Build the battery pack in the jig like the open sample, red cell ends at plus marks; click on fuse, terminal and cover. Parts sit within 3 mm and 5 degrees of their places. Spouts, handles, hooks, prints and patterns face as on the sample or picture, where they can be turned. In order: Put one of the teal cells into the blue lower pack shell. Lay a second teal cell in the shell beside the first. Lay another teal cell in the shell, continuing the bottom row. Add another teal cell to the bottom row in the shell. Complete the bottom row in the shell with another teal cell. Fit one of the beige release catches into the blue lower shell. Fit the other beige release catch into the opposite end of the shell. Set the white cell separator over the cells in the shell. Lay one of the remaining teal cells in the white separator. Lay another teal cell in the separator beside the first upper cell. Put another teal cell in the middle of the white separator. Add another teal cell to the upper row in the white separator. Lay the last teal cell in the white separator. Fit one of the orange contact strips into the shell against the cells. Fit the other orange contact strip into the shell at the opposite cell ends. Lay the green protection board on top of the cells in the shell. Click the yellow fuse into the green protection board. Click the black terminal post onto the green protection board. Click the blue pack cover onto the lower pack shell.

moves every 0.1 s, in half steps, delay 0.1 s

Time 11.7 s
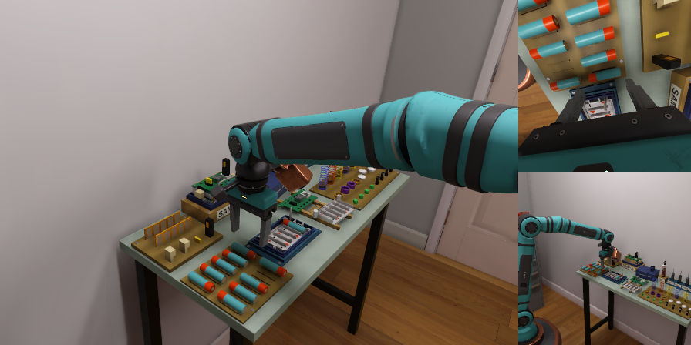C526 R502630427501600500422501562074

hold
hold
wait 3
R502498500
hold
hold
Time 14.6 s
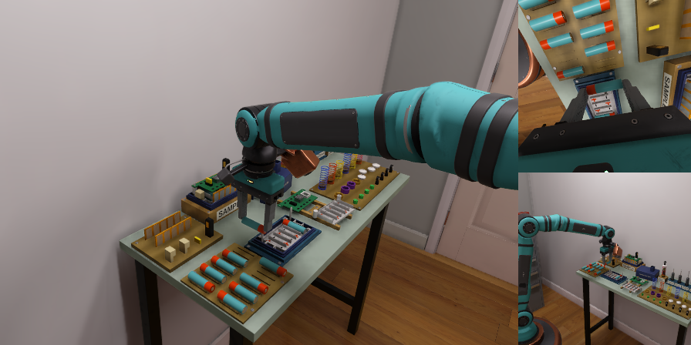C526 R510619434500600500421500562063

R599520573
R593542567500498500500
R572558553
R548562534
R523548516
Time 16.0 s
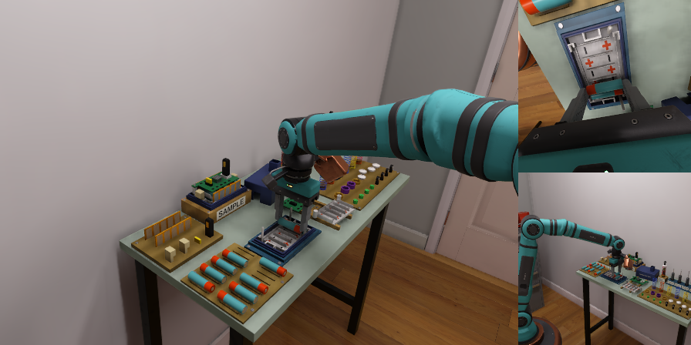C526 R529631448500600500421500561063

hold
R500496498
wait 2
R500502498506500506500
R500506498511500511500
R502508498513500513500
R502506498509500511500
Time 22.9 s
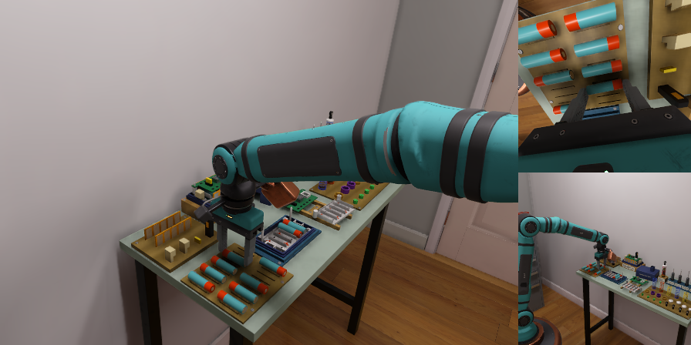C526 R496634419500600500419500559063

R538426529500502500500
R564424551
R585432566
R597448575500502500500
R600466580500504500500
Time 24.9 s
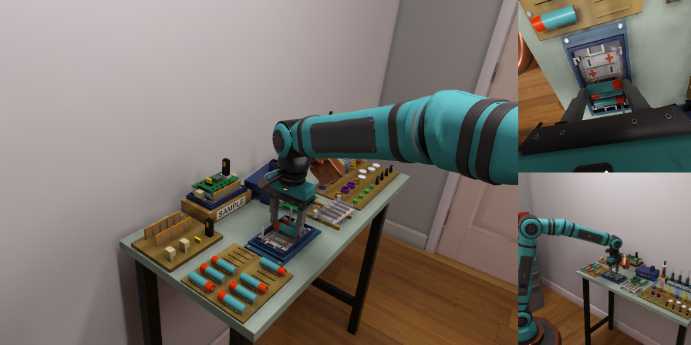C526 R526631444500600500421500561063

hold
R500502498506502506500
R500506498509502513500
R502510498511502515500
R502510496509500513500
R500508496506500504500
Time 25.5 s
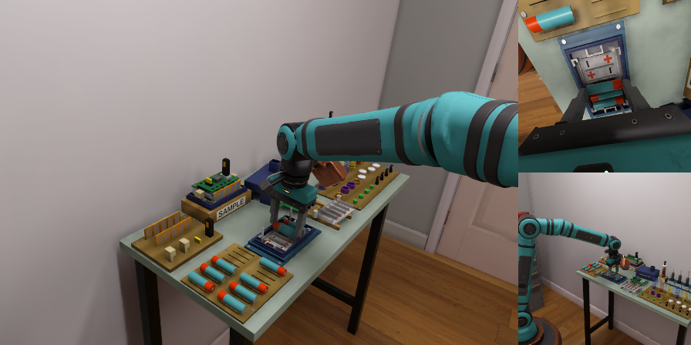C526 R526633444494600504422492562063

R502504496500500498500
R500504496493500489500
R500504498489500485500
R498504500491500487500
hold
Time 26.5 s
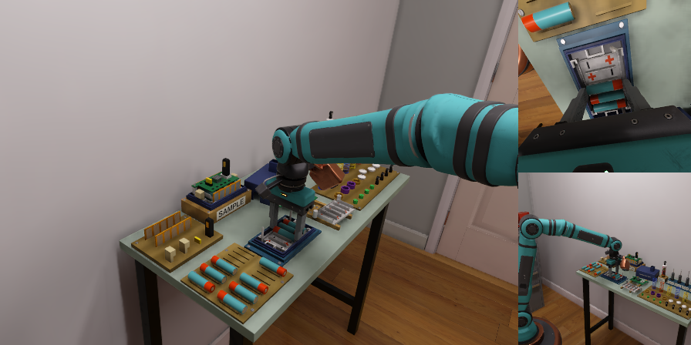C526 R526635443500600500422500562072

hold
hold
R500494498
R500476498
R499454492
R492432467
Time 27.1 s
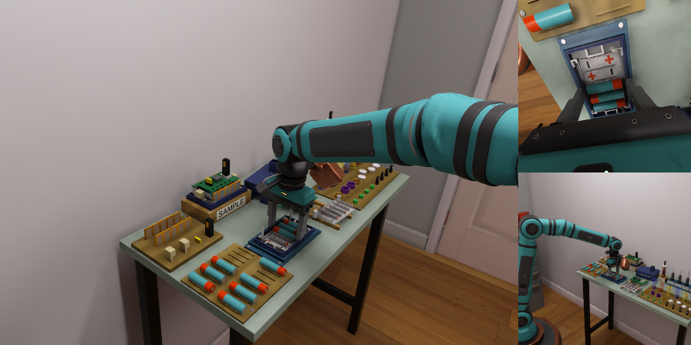C526 R526632443500600500422500562074

R482426439
R473442404
R467470381
R465506375
R468532383500498500500
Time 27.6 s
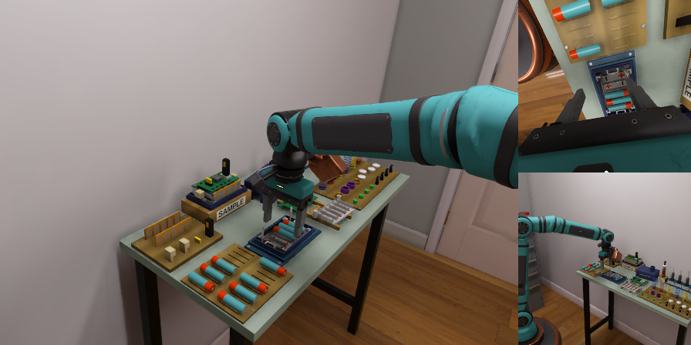C526 R520622424500600501422500562074

R478550416
R487554453
R495540482
hold
hold
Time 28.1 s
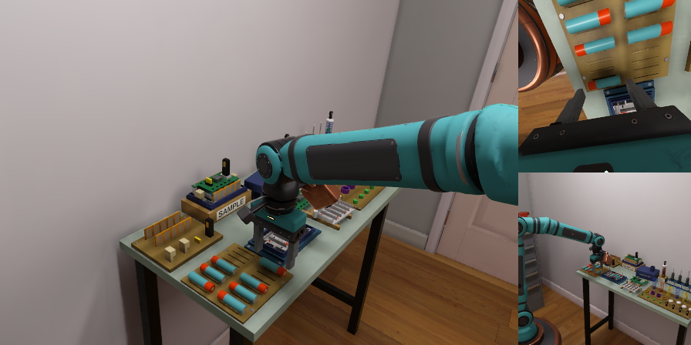C526 R517632414500600501421500561074

hold
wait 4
R502500500
hold
hold
hold
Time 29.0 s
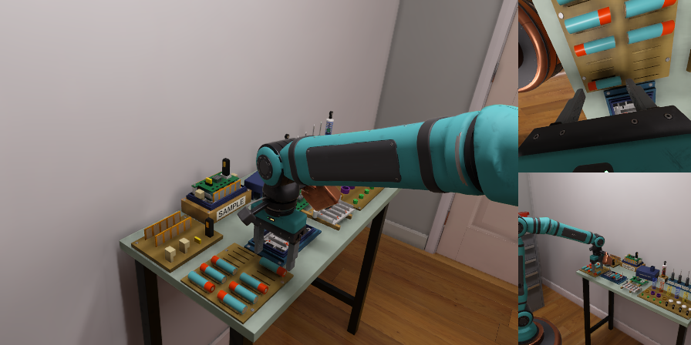C526 R517632414500600500421500561074

R500506498
R500514498
R500520498
R502518498
R502510498
hold
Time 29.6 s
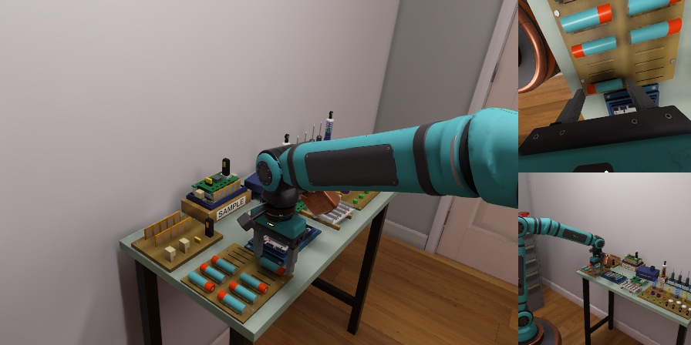C526 R517636414500600500421500561074

hold
hold
R500498500500500500486
hold
hold
R500498498
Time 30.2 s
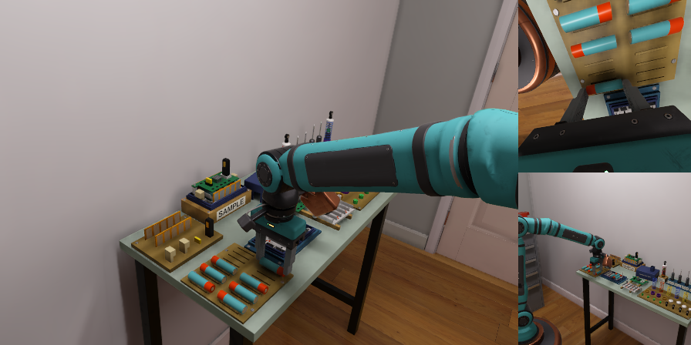C526 R517636414500600500421500561063

R500490498
R502474500
R503452512
R508432531
R512424553
R517424573
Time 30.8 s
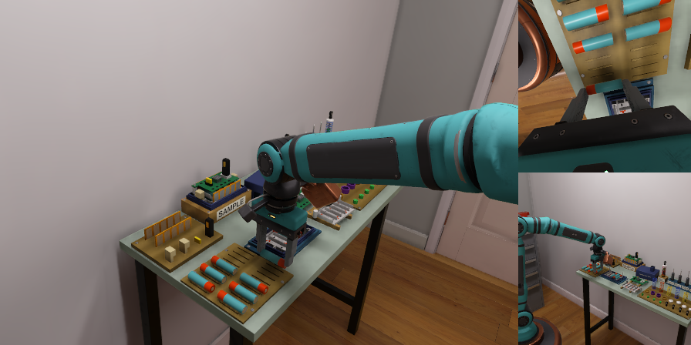C526 R518628417500600500421500561063

R520438590
R521462600
R520500590
R513544565
R509568537
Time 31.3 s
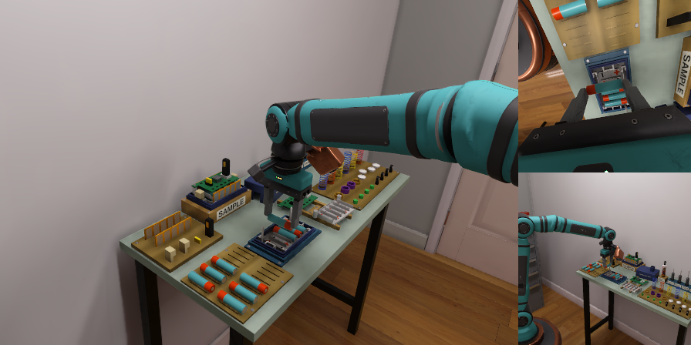C526 R522620436500600500421500561063

R503568514
R502548504
R500524498
hold
hold
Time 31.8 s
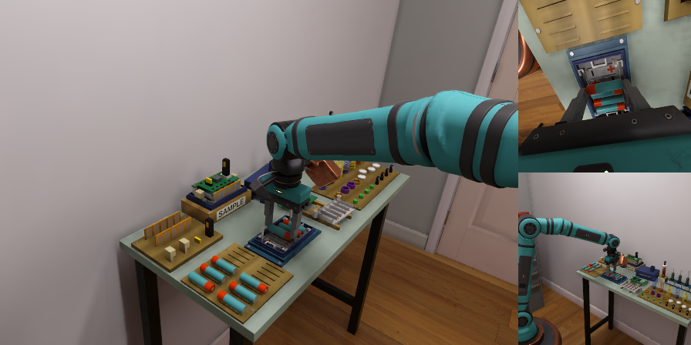C526 R522631439500600500421500561063

R500496498
hold
hold
R500502498506500506500
R500506498509500511500
R502510498511500515500
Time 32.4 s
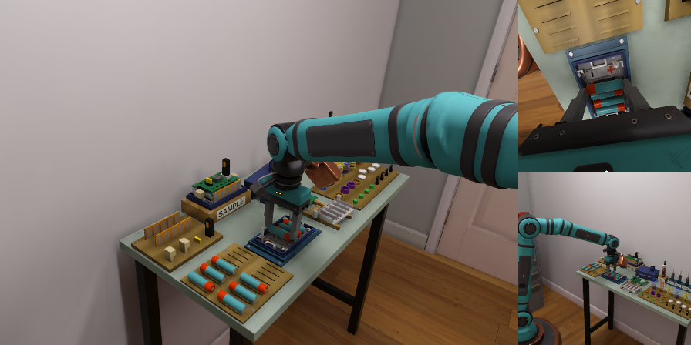C526 R522632439497600502421496561063

R502508498509500511500
R502508498
R500504496500500498500
R500504498493500489500
R500504498489500485500
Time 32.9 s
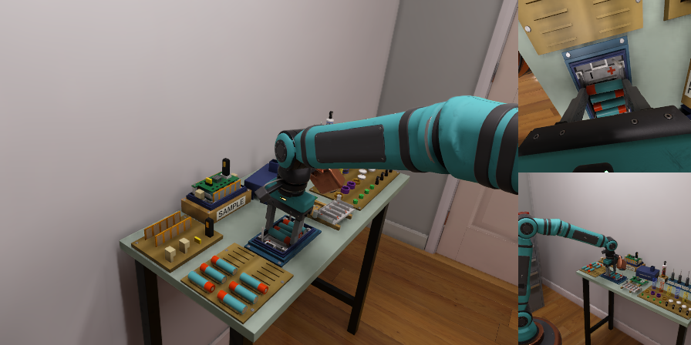C526 R523634439494600505421493561063

R498504500491500487500
hold
hold
hold
R500498498500500500511
hold
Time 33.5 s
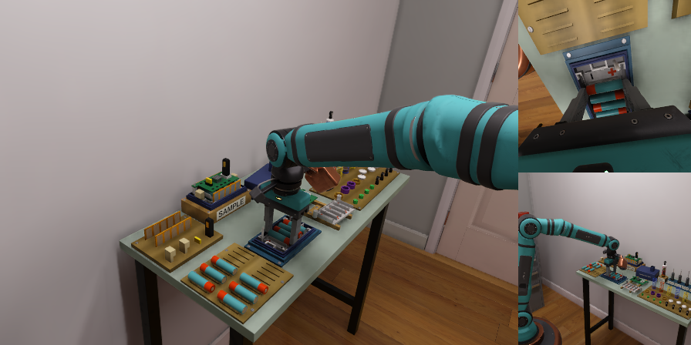C526 R523635439500600501421500561063

hold
hold
R500494498
R500482498
R496468494
R474462476
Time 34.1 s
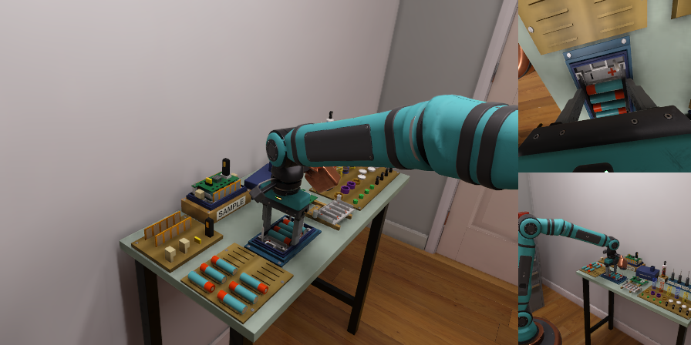C526 R523634439500600501421500561074

R447464454
R422474436
R413482427
R409490423
R409496423498500502500
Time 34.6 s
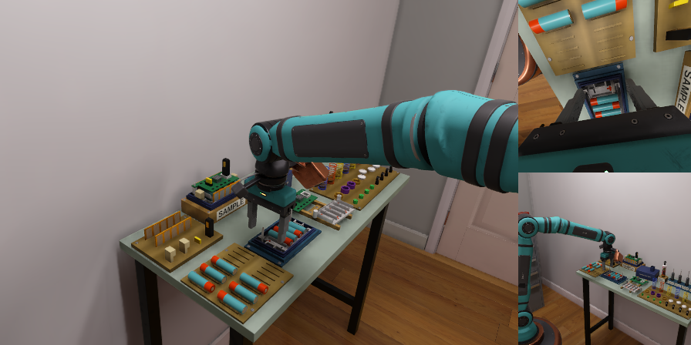C526 R509628429500600501421500561074

R411502425
R417510432
R436518445
R457524463
R479518480
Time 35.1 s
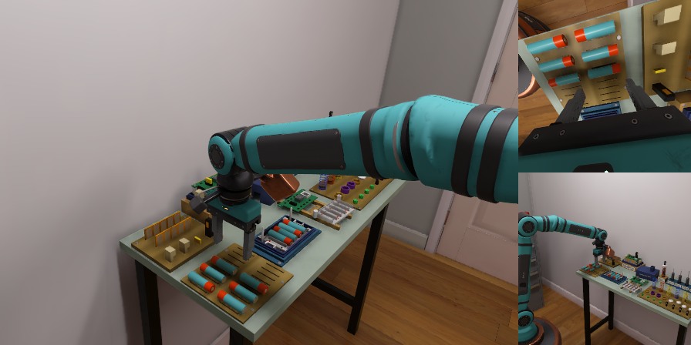C526 R492630415500600500421500561074

hold
hold
hold
R500508498
R500516498
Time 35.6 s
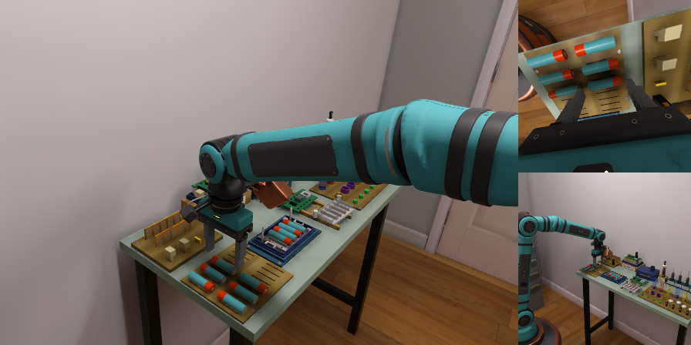C526 R490632413500600500421500561074

R502520498
R502516500
R502508500
hold
hold
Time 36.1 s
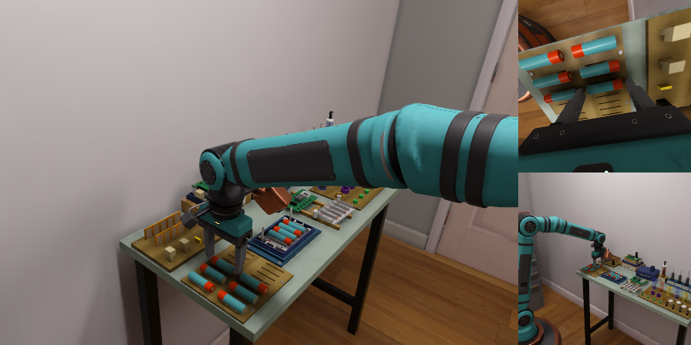C526 R490636413500600500421500561074

hold
R500498498500500500486
hold
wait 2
R502488500
R506470500
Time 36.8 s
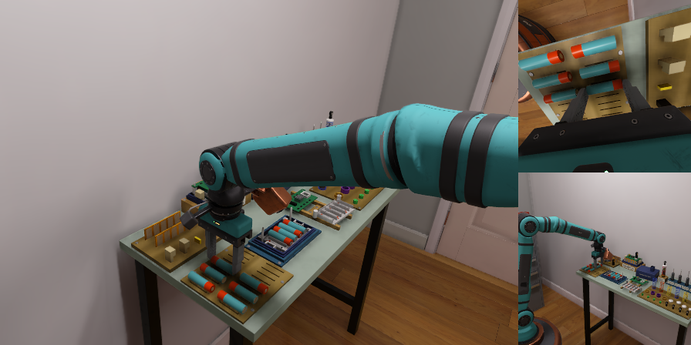C526 R490636413500600500421500561063

R519448511
R542430529
R565422547
R580418560
R588420565
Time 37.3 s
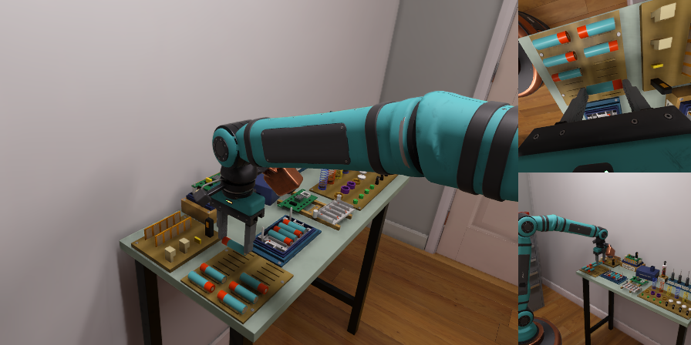C526 R499622420499600500421500561063

R589420567
R588446563
R580486558
R563540547
R538582529
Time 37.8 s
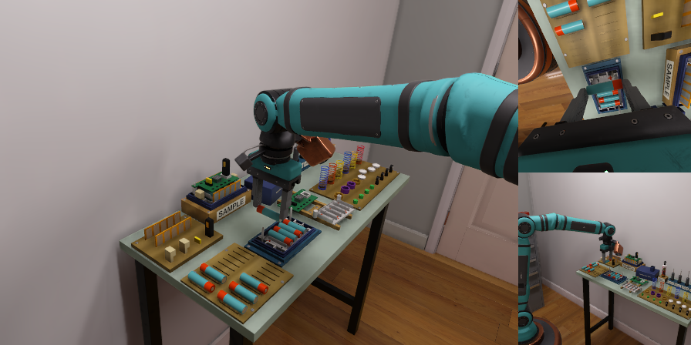C526 R517614433499600500421500561063

R517598511
R506588500
R502560498
hold
hold
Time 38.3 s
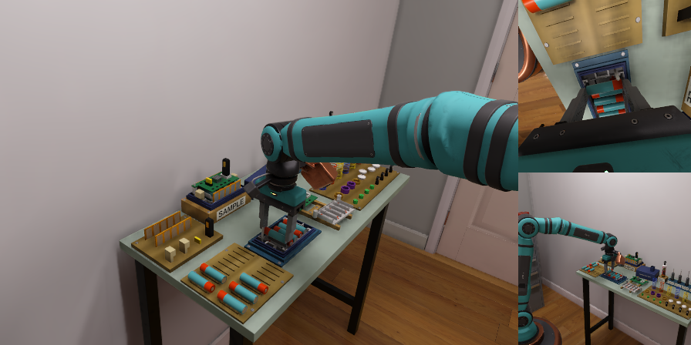C526 R519631435500600500421500561063

hold
hold
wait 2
R500502498506500506500
R500508498509500511500
R500510496511500513500
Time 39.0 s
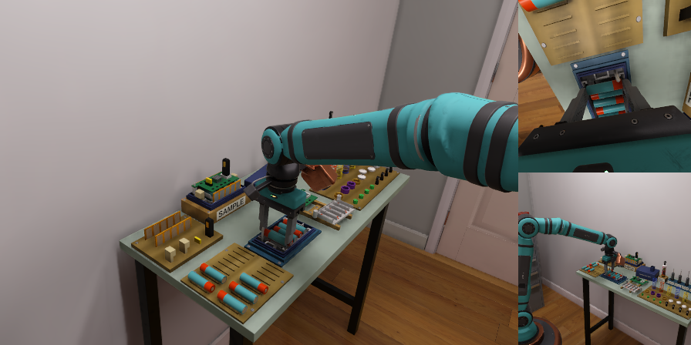C526 R519632435497600502421496561063

R502510496509500511500
R500506496
R502506496500500498500
R500504498493500489500
R500506500489500485500
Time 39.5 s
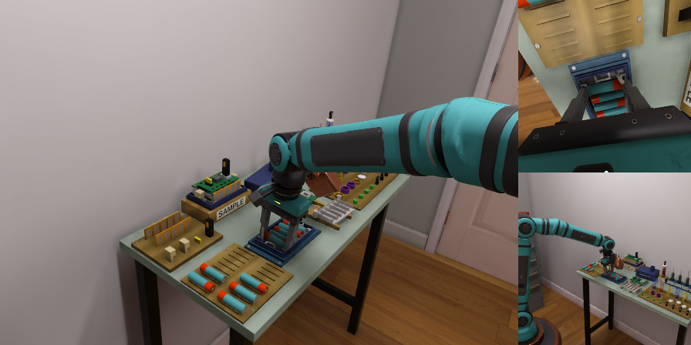C526 R519634435495600505421493561063

R498504500489500487500
hold
hold
hold
R502498498500500500511
hold
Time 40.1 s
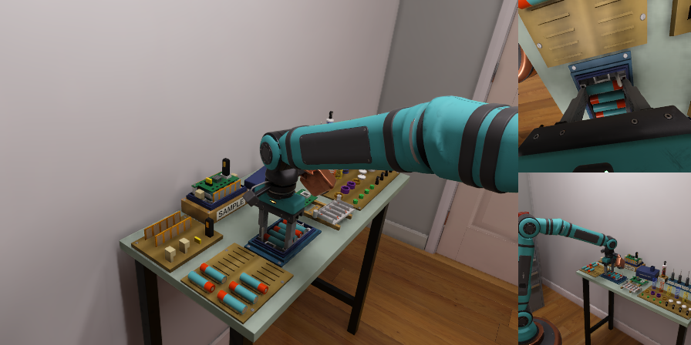C526 R519635435500600500421500561063

hold
R500498498
R500496498
R498482498
R492464495
R469446492
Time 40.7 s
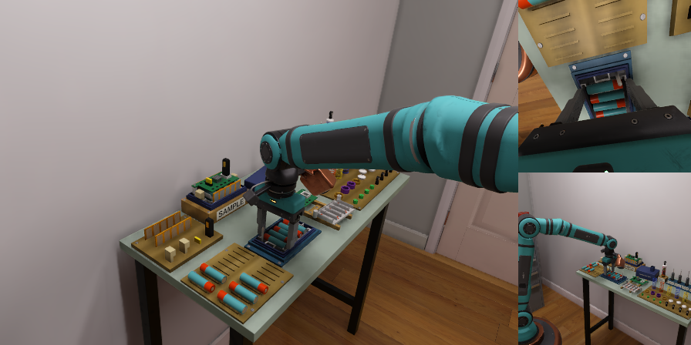C526 R519633435500600500421500561074

R441440488
R411448485
R395464482
R385480480
R381490479
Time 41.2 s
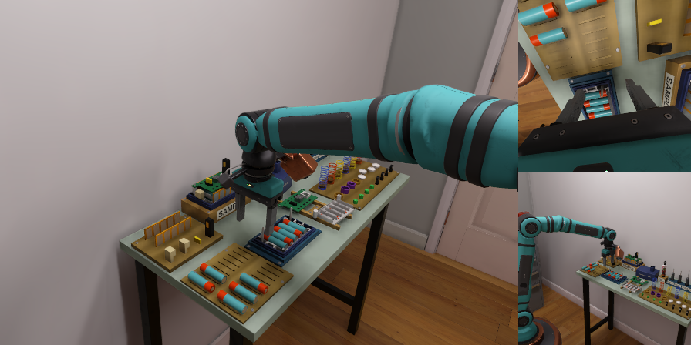C526 R501623432501600500421500561074

R379496477
R381500477
R385506478
R393512482
R415520486
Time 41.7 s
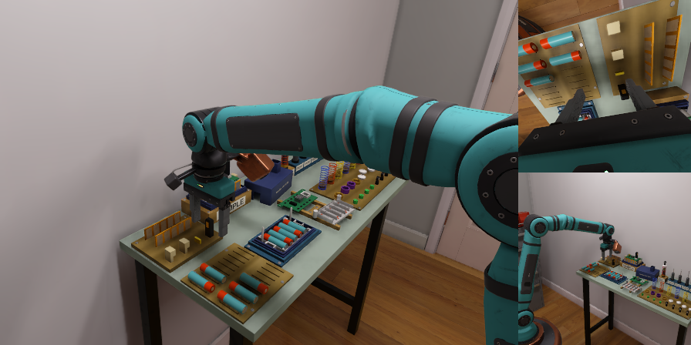C526 R476624428501600500421501561074

R443524490
R470518494
hold
hold
hold
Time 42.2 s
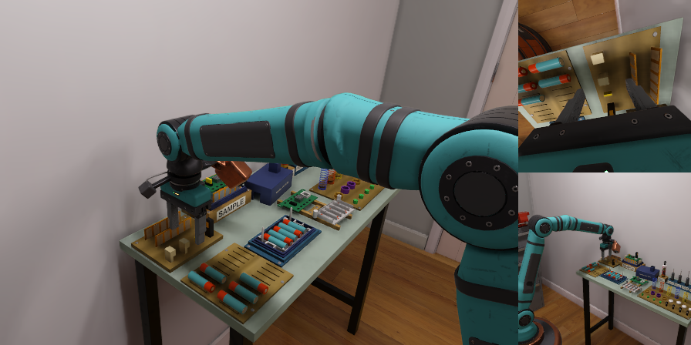C526 R468628427500600500421500561074

R502500498500500502460
R502502498500500502460
R502506500500500500471
R500510500
R500516500
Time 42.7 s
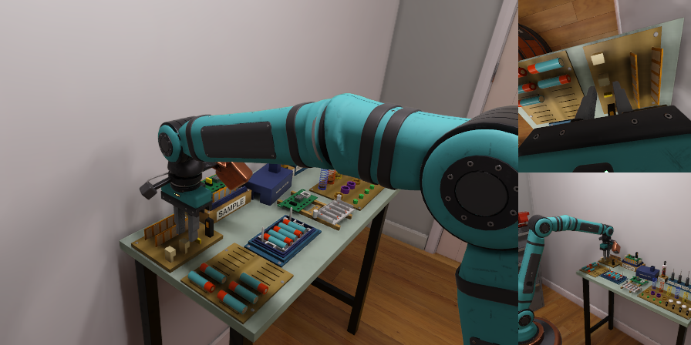C526 R468629427500600500421500561030

R500520498
R502520498
R502518498
R502512498
hold
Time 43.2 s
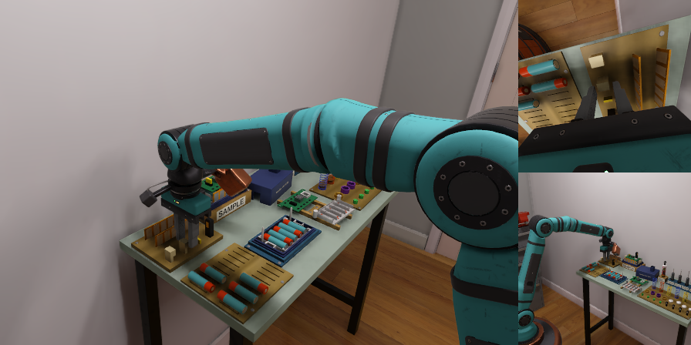C526 R468634427500600500421500561030

hold
hold
R500498500500500502486
hold
hold
hold
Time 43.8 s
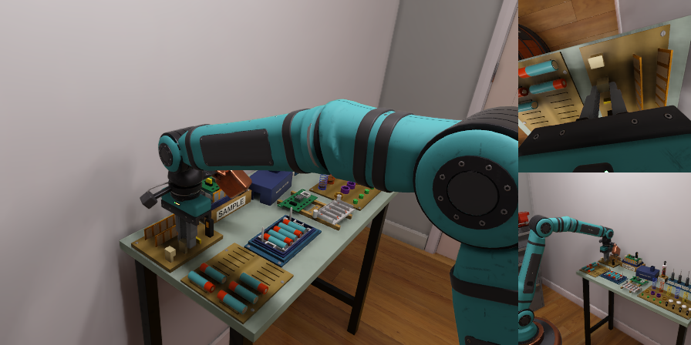C526 R468634427499600500421500561019

R502494498
R502478498
R506460500
R527440510
R555432522
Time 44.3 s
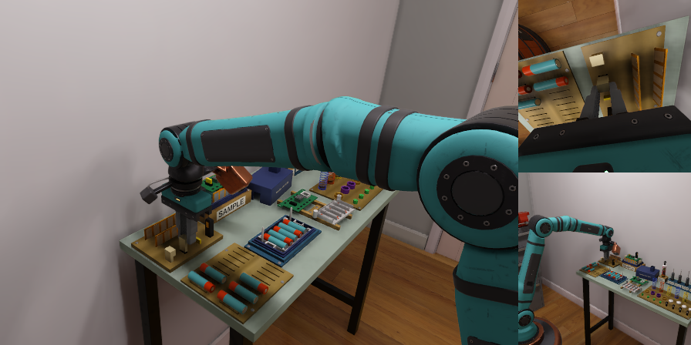C526 R469629427499600500421500561019

R582434536
R599442545
R609454548
R613460550
R615466550
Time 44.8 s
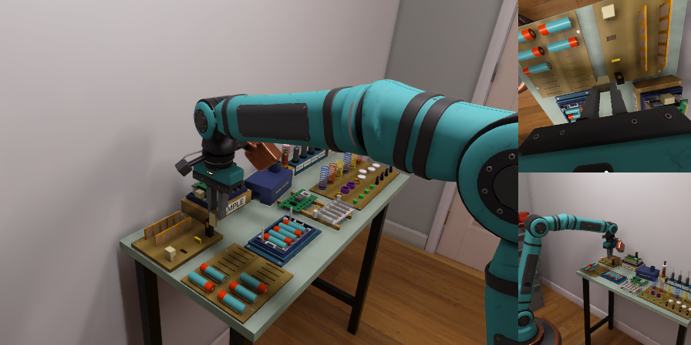C526 R489617436499600499421500561019

R615466550502500498500
R615472550
R615474550
R617480551
R617488551
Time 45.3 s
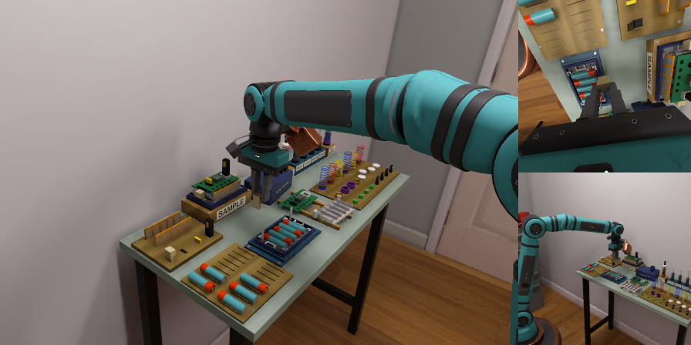C526 R514612448499600500421500561019

R615504548
R609524548
R589552539
R566576529
R537578513
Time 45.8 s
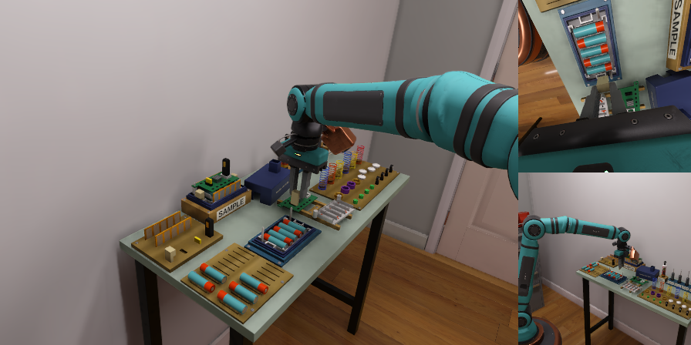C526 R535619458499600500421499561019

R516566503
R504538498
hold
hold
hold
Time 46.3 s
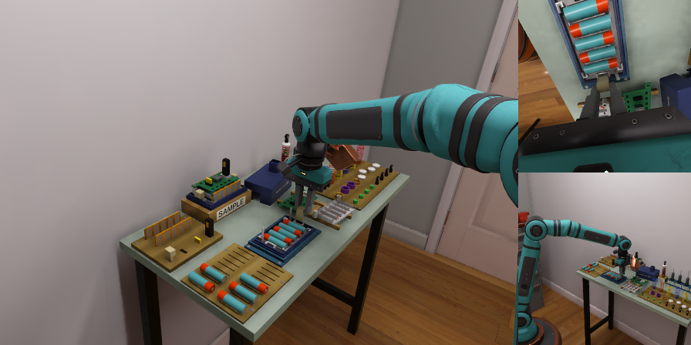C526 R537628458500600500421500561019

hold
hold
R498496498
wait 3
R500500496
R498502496
R498508496
R498510498
R500514498
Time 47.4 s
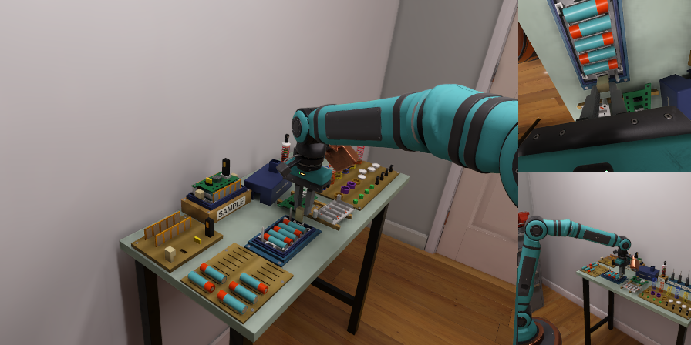C526 R537629458500600500421500561019

R500516498
R500514498
R500512498
R500506498
hold
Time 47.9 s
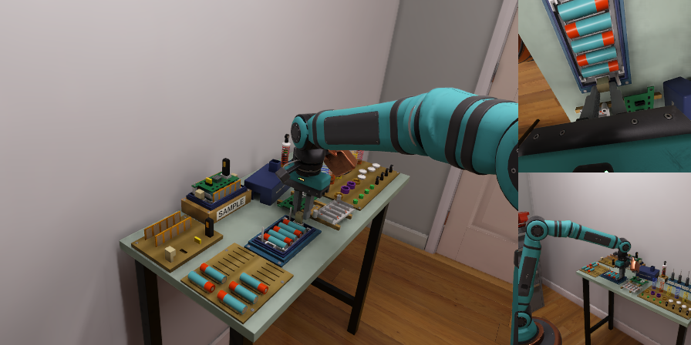C526 R537632458500600500421500561019

hold
hold
R500496496500500500511
hold
hold
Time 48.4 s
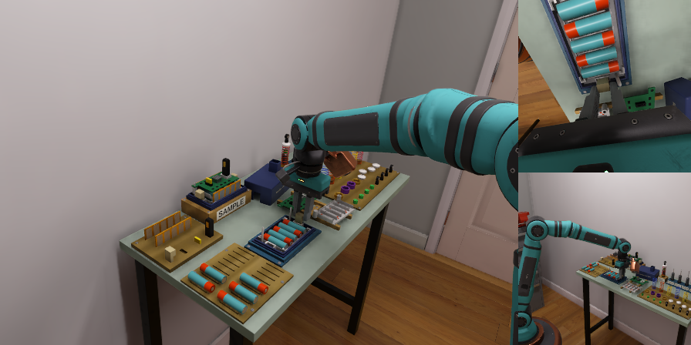C526 R537633458500600500421500561030

hold
R500494498
R500478498
R500454498
R500422498
